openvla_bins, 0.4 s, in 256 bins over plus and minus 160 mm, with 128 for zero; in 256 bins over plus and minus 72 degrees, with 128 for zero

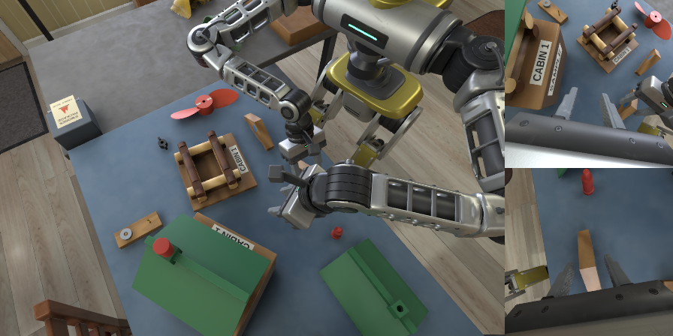R 153 13 815, 26 76 60, -85 47 -22, 56. L 59 71 627, -39 20 90, 52 -76 39, 42. Base. Camera 771, -4 -48 -88

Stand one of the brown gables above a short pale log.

128 128 128 129 128 128 0 128 128 128 128 128 128 97 128 128 128
